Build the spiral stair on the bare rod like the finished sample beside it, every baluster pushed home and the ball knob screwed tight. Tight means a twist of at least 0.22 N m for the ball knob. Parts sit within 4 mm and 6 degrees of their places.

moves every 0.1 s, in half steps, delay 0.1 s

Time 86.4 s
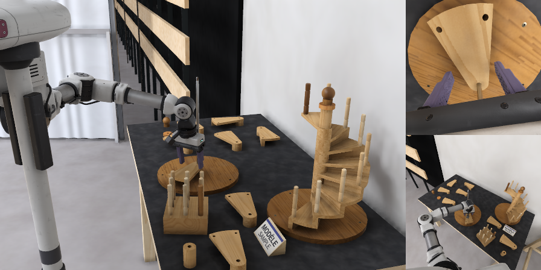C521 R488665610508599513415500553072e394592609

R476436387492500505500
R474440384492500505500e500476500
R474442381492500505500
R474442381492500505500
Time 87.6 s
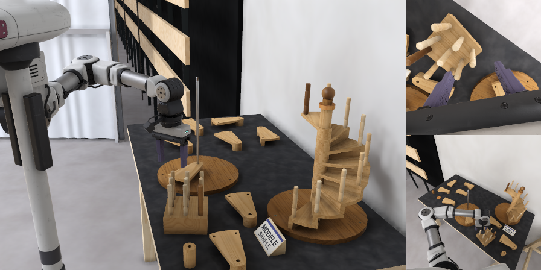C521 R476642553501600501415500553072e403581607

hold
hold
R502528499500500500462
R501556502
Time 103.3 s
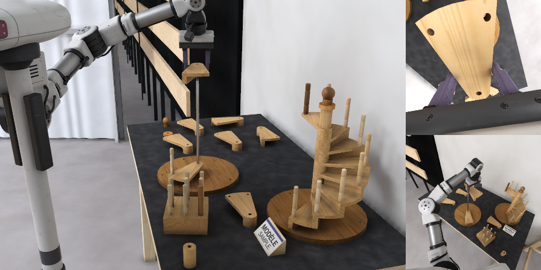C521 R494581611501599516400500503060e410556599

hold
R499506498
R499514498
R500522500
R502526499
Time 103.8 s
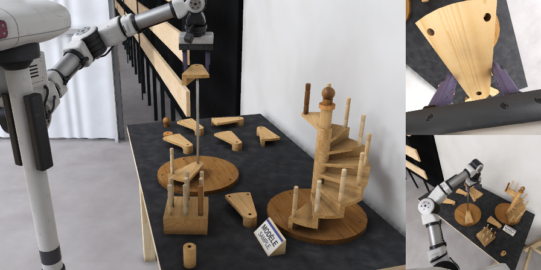C521 R494583611501599516400500503060e409557599

R502528499
R500524500
R498514501
R499506498
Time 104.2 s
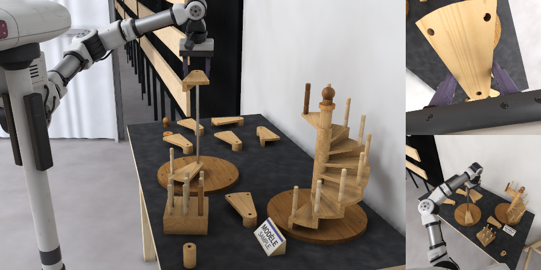C521 R494588611501599516400500503060e408560601

hold
hold
hold
R500530500
R500564500
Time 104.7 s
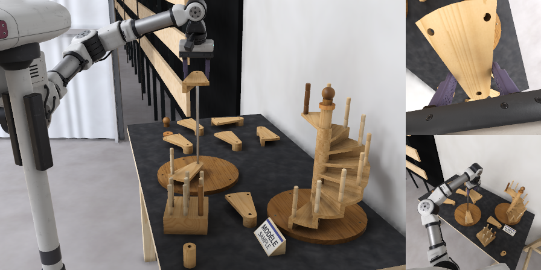C521 R494588611501599516400500503060e408560601

R501596502e481526515
R500604500e482526513
R500610500
R500614500
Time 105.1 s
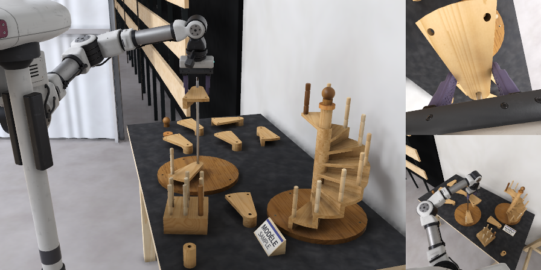C521 R494607611500599516400500503060e405567604

R500614500
R500614500
R500614500
R500614500
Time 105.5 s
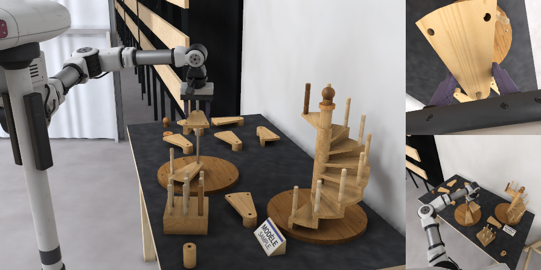C521 R494630612500599516400500503060e404578606

R500612500
R499610498
R499604498
R500594500500502500500
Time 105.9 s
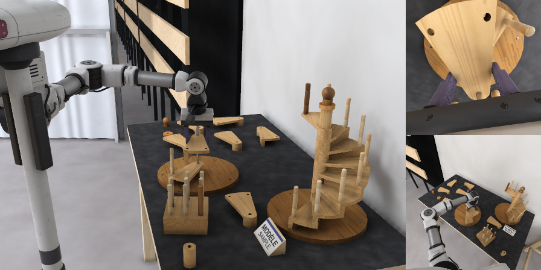C521 R494653612500599516400500503060e404589607

R500572500
R500548500
R499524498
hold
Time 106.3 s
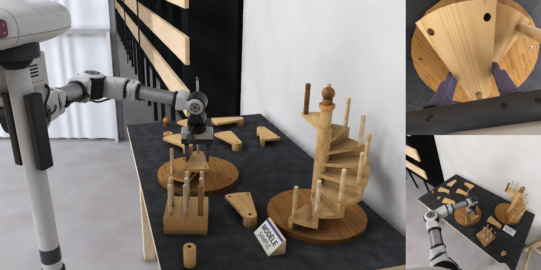C521 R494666612500599516400500503060e405594607

R500500500
hold
hold
R500500500500500500512
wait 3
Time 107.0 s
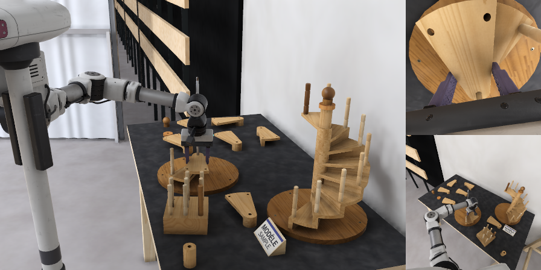C521 R494667612500599516400500503060e405594607

hold
hold
R501482497
R500452496e494482502
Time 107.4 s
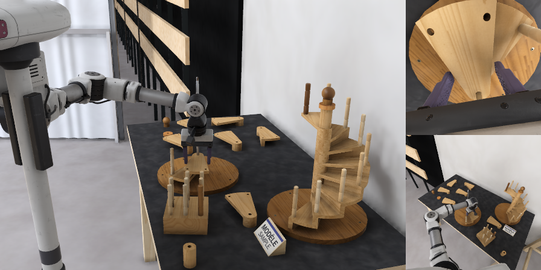C521 R494667612500599516400500503072e405594607

R497430473499506498500
R493430436496516500500
R488440403492524503500
R487450390491528501500
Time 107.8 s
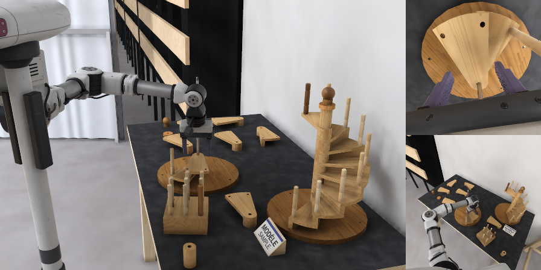C521 R493654604502599514401500510072e403588607

R487456385491528501500
R484458382490528504500
R486456381490530504500
R484458382490530504500e526490493
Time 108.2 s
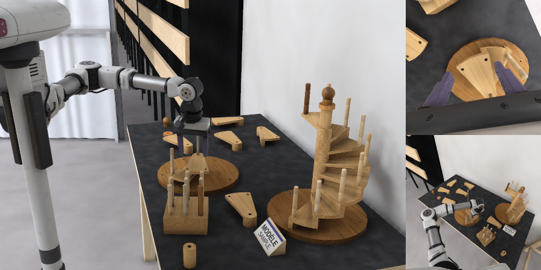C521 R490645581503600508404500529072e405584607

R486460384490528504500e532494491
R485466386492528505500
R489488408493524504500
R492522443495514503500
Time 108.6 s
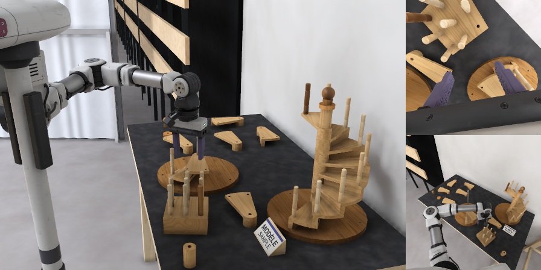C521 R487638558501600503412500548072e412582605

R497536476497506502500
R498524494
hold
R500500500
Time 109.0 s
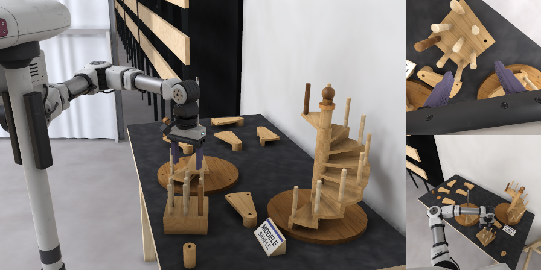C521 R487643553500600501414500552072e413585604

hold
hold
hold
R500528500500500500462
R500556500
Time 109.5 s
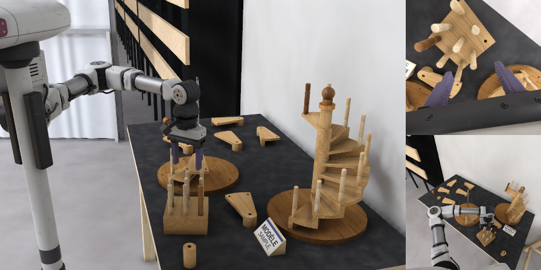C521 R487643553500600501414500552072e413585604

R500570500
R500558500
R500534500
hold
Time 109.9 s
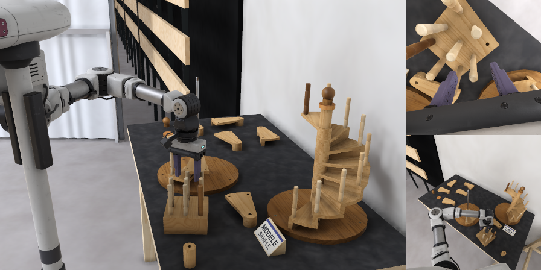C521 R487655553500600501414500552044e413591604

hold
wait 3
R500500500500500500466
hold
hold
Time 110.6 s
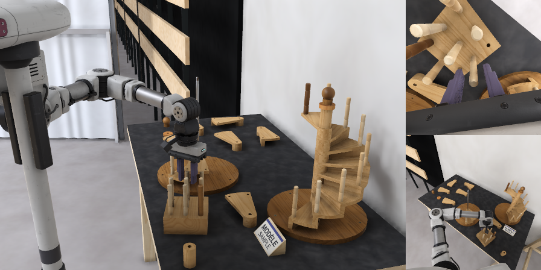C521 R487655553500600501414500552034e413591604

hold
hold
hold
R500484500
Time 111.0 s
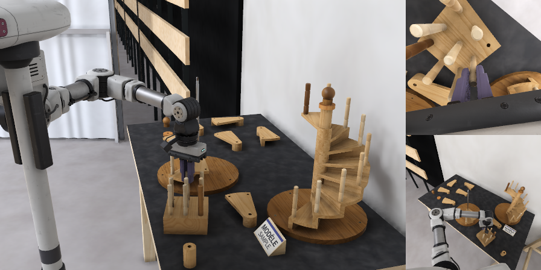C521 R487656553500600501414500552012e413591604

R500454500
R499420506500496500500
R500400514500490500500
R499408543500476500500
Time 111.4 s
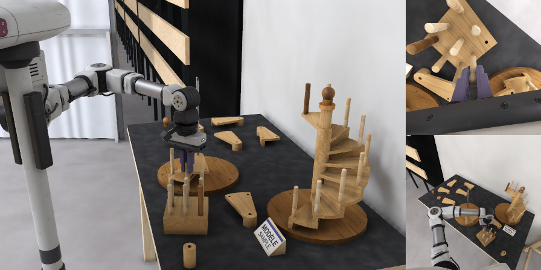C521 R487642554500600501413500549012e412584605

R498436579500456500500e457474511
R496464609498438501500
R495476619498432501500
R497478618500432500500
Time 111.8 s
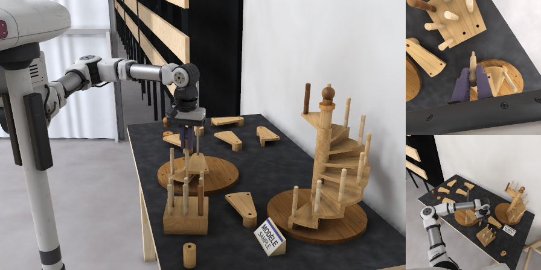C521 R486632573500600500401500514012e403580607

R496482614502434499500
R496496595502446499500
R496522562503466501500
R499532529501484502500
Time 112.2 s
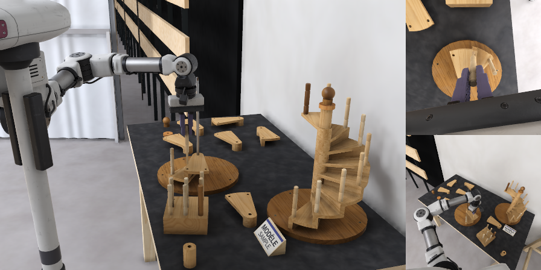C521 R485631591500600500403500477012e397579608

R501520509500494500500
hold
R500500500
hold
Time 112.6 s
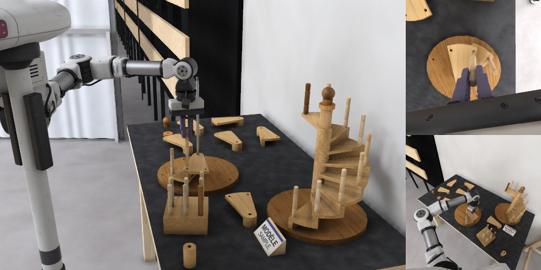C521 R485634593500600500403500475012e396580608

hold
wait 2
R498506501503500501500
R498512501
R499520498
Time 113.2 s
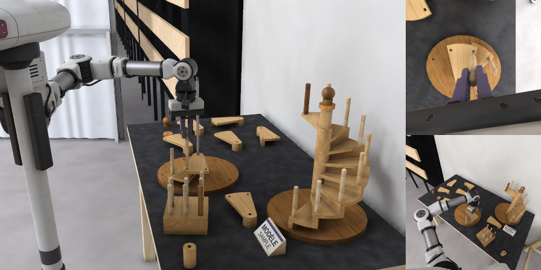C521 R485635593500600501403500475012e397580608

R500526500
R500536500
R500544500
R500542500
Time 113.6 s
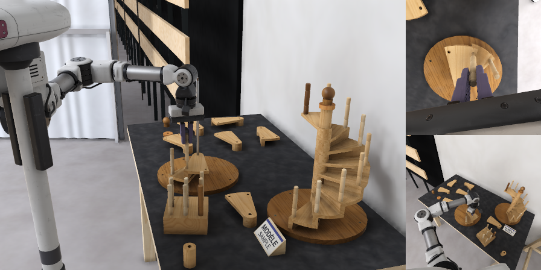C521 R485642593500600501403500475012e397583608

R500534500
R502526499
R502520499
hold
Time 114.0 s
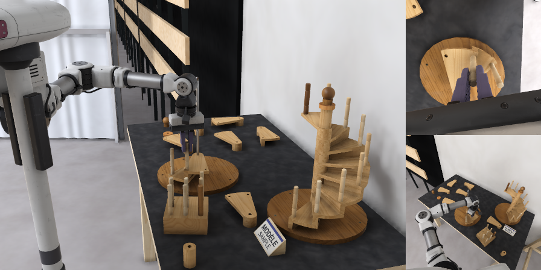C521 R485648593500600501403500475012e397586609

R498504501
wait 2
R500504500500500500540
R500504500500500500540
R500502500500500500540
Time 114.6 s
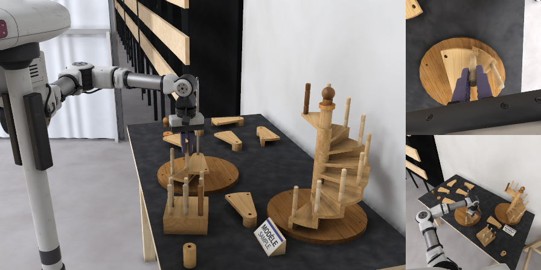C521 R485648593500600502403501475012e397586609

R498502501500500500540
R500500500500500500540
R500500500500500500540
R500500500500500500532
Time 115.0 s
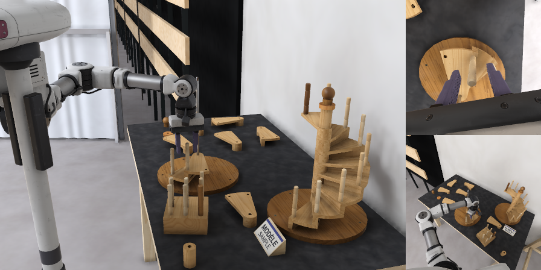C521 R485648593500600502403501475052e397586609

hold
hold
hold
hold
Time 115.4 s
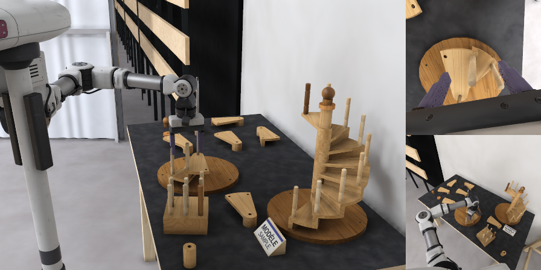C521 R485648593500600502403501475084e397586609

hold
R501498502
hold
R500480500
R499448498
R507432493501484502500
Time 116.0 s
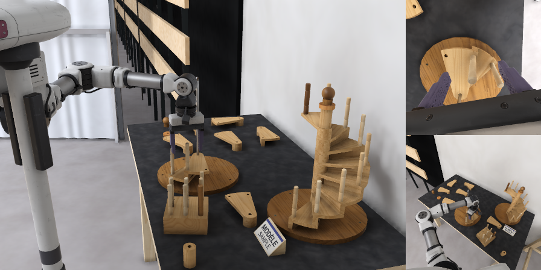C521 R485644593500600502403501475084e396584609

R524442482501454502500
R538474471503428501500
R542504466504416502500e554494487
R543524463502412503500e560508486
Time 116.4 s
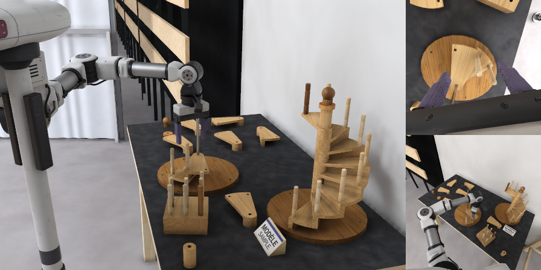C521 R491637588499600503422501438084e404579606

R543530463502412503500
R544530465502412503500
R544530465502412503500
R545528462502410503500
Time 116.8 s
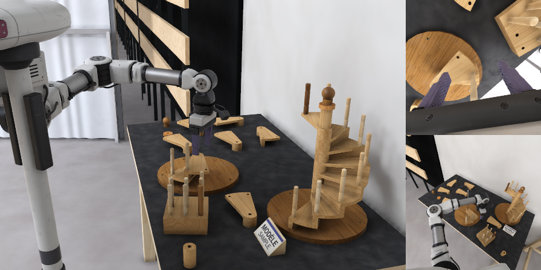C521 R500643581494600502471500404084e416581603

R544530461502410503500
R544530461499412503500
R545530462499412503500
R546528461499412503500
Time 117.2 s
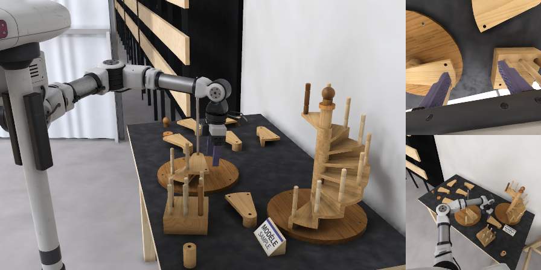C521 R509649573492600497532500405084e427584598

R546528461498410504500
R546530461497410502500
R546530461497410502500
R546528461497412502500
